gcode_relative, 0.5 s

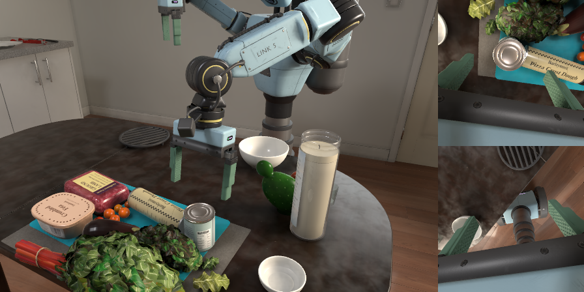R 422 2 354, 0 0 -100, 0 -100 0, 110. L 523 518 144, 13 9 -99, 57 -82 0, 110. Camera 705 1031 483, -36 -83 -43, -92 40 0

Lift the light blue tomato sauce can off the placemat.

T2 G91 G1 X1.4 Y1.9 Z-7.7 A-0.1 B-0.1 C0.8 S106.0
